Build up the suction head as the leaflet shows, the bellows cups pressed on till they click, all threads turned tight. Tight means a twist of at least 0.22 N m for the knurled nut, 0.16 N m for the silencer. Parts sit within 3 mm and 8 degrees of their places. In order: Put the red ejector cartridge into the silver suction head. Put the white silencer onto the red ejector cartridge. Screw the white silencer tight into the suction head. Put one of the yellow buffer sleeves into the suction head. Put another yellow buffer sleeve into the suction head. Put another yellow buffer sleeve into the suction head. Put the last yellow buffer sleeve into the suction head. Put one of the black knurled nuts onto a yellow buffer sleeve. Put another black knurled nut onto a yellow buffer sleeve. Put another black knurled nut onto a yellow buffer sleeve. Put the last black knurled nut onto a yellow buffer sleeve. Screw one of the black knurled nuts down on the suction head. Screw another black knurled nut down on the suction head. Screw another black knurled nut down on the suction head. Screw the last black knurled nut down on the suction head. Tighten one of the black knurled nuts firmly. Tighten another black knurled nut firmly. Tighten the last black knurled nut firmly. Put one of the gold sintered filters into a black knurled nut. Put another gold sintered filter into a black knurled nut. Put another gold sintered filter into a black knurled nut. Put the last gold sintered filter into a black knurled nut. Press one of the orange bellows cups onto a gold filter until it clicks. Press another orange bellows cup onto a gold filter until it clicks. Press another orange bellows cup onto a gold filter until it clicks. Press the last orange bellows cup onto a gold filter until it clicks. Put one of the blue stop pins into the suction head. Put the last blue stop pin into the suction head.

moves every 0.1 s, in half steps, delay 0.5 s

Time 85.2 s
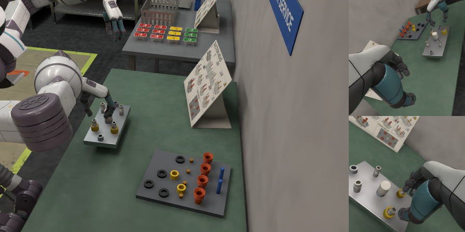C536 R439702523500600499600500510045t522525653i534591655m509590654e423630404 L438669641500600500439500579050t521477653i530407655m506406654e320648680

R596516438500460500500e468532450
R594522438502460500500e476538462
R594526440502460500500e484538472
R590536442502462500500e496546482
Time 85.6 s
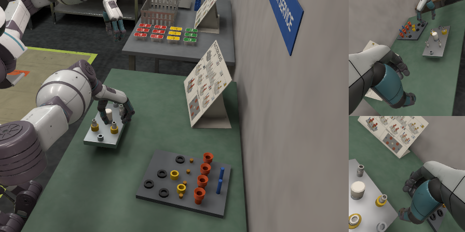C536 R456701512500600499595500533045t522525653i534591655m509590654e415635389 L438669641500600500439500579050t521477653i530407655m506406654e320648680

R590540442502462498500e502552492
R590544442500462498500e510554502
R588544442500462498500e516558510
R588546444500462500500e524556522
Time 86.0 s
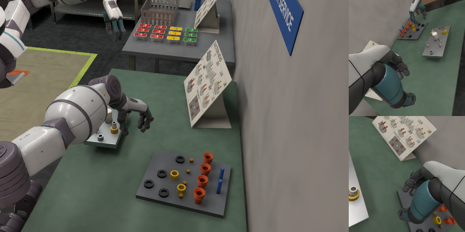C536 R475703500500600499582501557045t522525653i534590655m509590654e408641379 L438668641500600500439500579050t521477653i530407655m506406654e320648680

R584546446500462500500
R566542460500470500500
R544542472500480498500
R522536486500490498500
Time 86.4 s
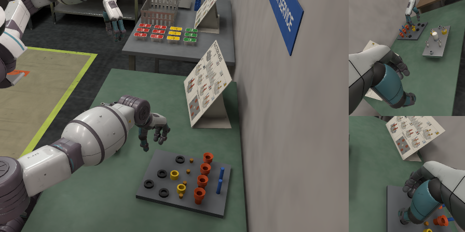C536 R495712487500600500561500579045t522525653i534590655m509590654e410654378 L438668641500600500439500579050t521477653i530407655m506406654e320648680

R510532492
R502520500
R500510500498500500500
hold
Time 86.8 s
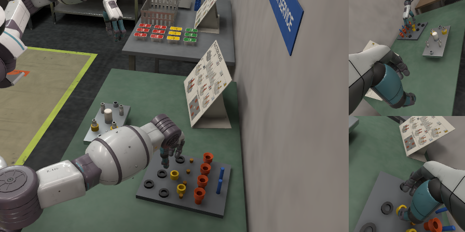C536 R510720478499600501543500590045t522525653i534590655m509590654e414662383 L438669641500600500439500579050t521477653i530407655m506406654e320648680

R500498500
hold
R500504500
R500514498e498500498
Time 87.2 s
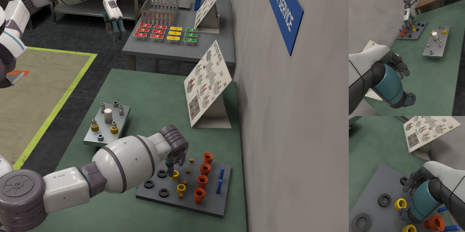C536 R513726476500600501538499592045t522525653i534590655m509590654e415667384 L438669641500600500439500579050t521477653i530407655m506406654e320648680

R502524498e500506500
R502530498e502510502
R500530500
R500524500
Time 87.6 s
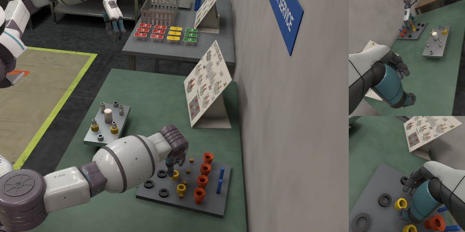C536 R513726476500600500538500592045t522525653i534590655m509590654e415667385 L438669641500600500439500579050t521477653i530407655m506406654e320648680

R500514500
R500508500
hold
hold
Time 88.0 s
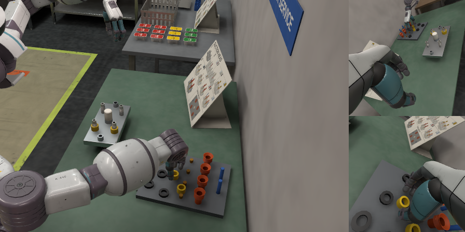C536 R513731476500600500538500592045t522525653i534590655m509590654e415668385 L438669641500600500439500579050t521477653i530407655m506406654e320648680

hold
Rt500503500i500496500m500497500
Rt500505500i500495500m500495500
Ri500495500
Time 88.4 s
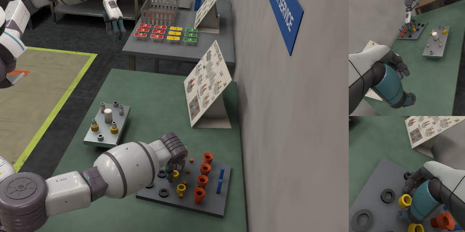C536 R513734476500600500538500592045t522525653i534590655m509590654e415670385 L438669641500600500439500579050t521477653i530407655m506406654e320648680

Rt500504500i500495500m500495500
Rt500504500i500495500m500495500
Ri500495500m500495500
Rt499504500i500495500m500495500
Rt499504500i500495500m500495500
Rt500504500i500494500m500495500
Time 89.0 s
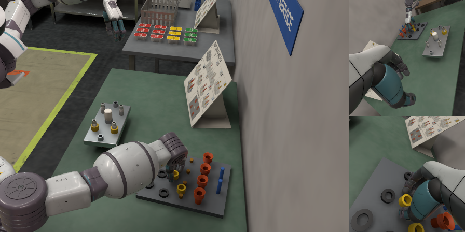C536 R513734476500600500538500592036t522529653i534585655m509586654e415670385 L438669641500600500439500579050t521477653i530407655m506406654e320648680

Rt500501500i500499500m501500500
Rt501507499i499497499m500498499
Rt501514496i499495497m500495497
Rt502518495i499492497m499492496
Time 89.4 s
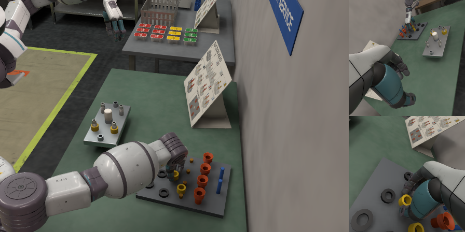C536 R513734476500600500538500592026t522533653i534579655m509580654e415670385 L438669641500600500439500579050t521477653i530407655m506406654e320648680

hold
R500492500t501517496i499491498m500491497
R498476500
R494462508500502500500
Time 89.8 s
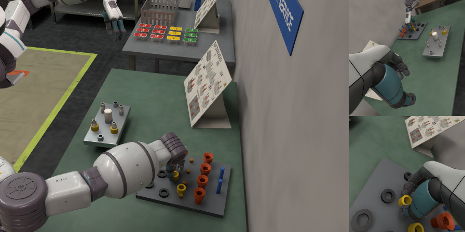C536 R513734476500600500538500592024t521534654i534577655m509579655e415670385 L438669641500600500439500579050t521477653i530407655m506406654e320648680

R486456520500506500500
R472456540500516500500e498460494
R456462562500526500500e492448490
R442466578500534500500e494440494
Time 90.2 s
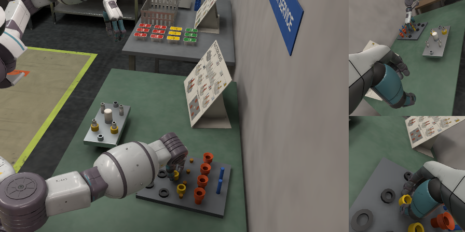C536 R513733476500600500538500592021t522536653i534576654m508578654e415670385 L438669641500600500439500579050t521477653i530407655m506406654e320648680

R438468586500538498500
R436470588500538498500
R438468590502538500500
R436468590502538500500
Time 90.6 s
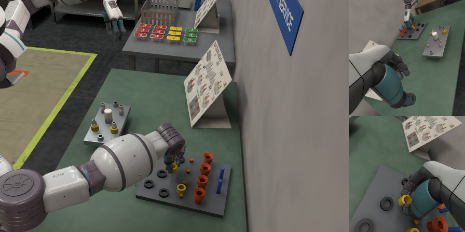C536 R509725481500600500545500589021t522536653i534576655m509579654e415662383 L438669641500600500439500579050t521477653i530407655m506406654e320648680

R436468590502538500500e524454544
R436468588500538500500e528452552
R438468588500538500500e532456562
R438468590500538500500e536462572
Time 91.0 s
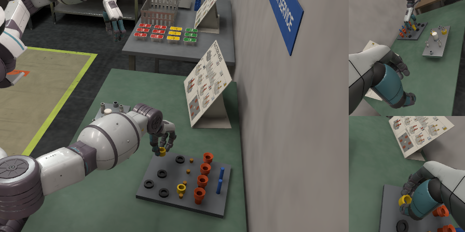C536 R498719496501600499564500577021t522536653i534576655m509579654e415653384 L438669641500600500439500579050t521477653i530407655m506406654e320648680

R436470590500538500500e538460586
R436466590500538500500e538458598
R436468588500538500500e536458606
R436468590500538500500e532456612
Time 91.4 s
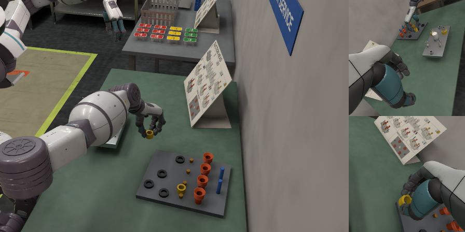C536 R484712516500600500584500555021t522536653i534576655m509579654e421642396 L438668641500600500439500579050t521477653i530407655m506406654e320648680

R438468588498538500500e528456620
R442474580498534500500e522466616
R454478566498530500500e514470602
R466488548500524500500e508478576
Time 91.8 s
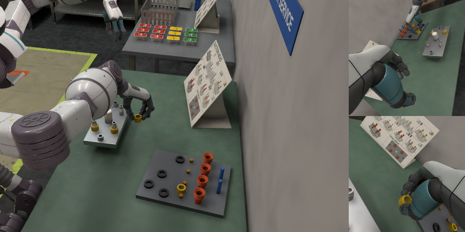C536 R473706531500600500594499534021t522536653i534576655m509579654e426636408 L438669641500600500439500579050t521477653i530407655m506406654e320648680

R476500534500516502500
R484512520
R492528512
R496534506
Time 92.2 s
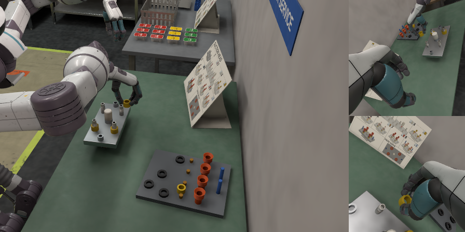C536 R460700549501600500600499508021t522536653i534576655m509579654e432628431 L438669641500600500439500579050t521477653i530407655m506406654e320648680

R498536504500500500500
R500526502
R500512500
hold
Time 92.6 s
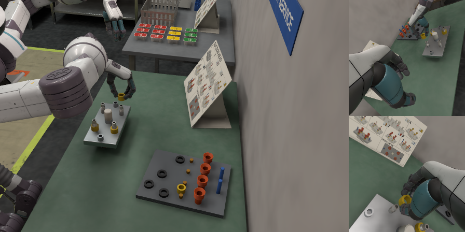C536 R454699556500600500600500496021t522536653i534576655m509579654e434626443 L438669641500600500439500579050t521477653i530407655m506406654e320648680

hold
R500500500
hold
R500506500
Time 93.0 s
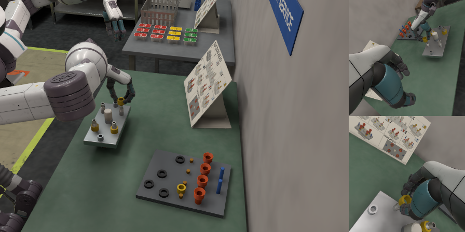C536 R454706557500600500600500496021t522536653i534576655m509579654e435630445 L438669641500600500439500579050t521477653i530407655m506406654e320648680

R500512500
R500518500e500500504
R500520500e502506502
R500520500e502506504
R500520500e504512500
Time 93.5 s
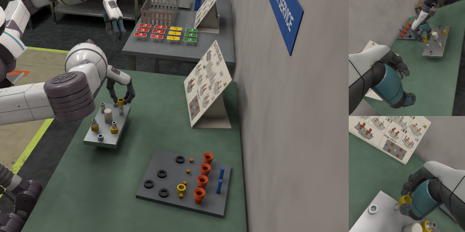C536 R454706557500600500600500496021t522536653i534576655m509579654e435630445 L438669641500600500439500579050t521477653i530407655m506406654e320648680

R500520498
R500518498
hold
Rt502517495
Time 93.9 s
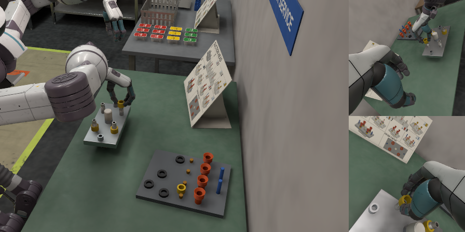C536 R454709557500600500600500496021t522536653i534576655m509579654e435631445 L438669641500600500439500579050t521477653i530407655m506406654e320648680

hold
R500500500
hold
R500506500
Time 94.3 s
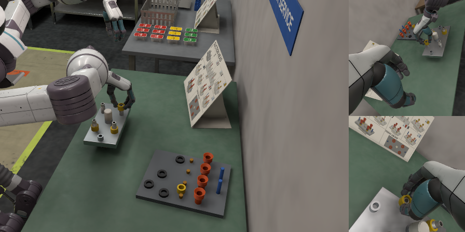C536 R454713557500600500600500496021t522536653i534576655m509579654e436633445 L438669641500600500439500579050t521477653i530407655m506406654e320648680

R500514500
R500524500
R500528500
R500528500
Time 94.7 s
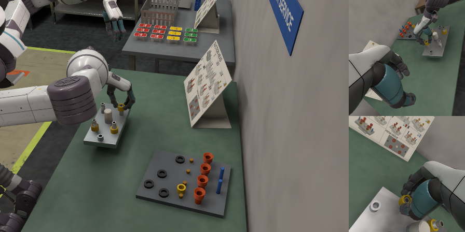C536 R454713557500600500600500496021t522536653i534576655m509579654e436633445 L438669641500600500439500579050t521477653i530407655m506406654e320648680

R500524500e502508504
R500516500
R500508500
hold
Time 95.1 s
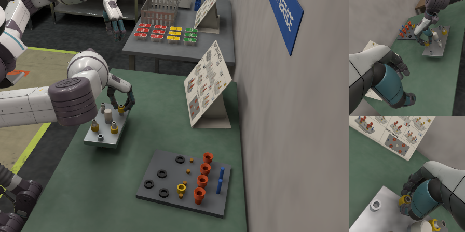C536 R454716557500600500600500496021t522536653i534576655m509579654e436635446 L438669641500600500439500579050t521477653i530407655m506406654e320648680

hold
hold
R500502500t501508498i499496499m500495498
R500500500t500501500i500500501m500499500
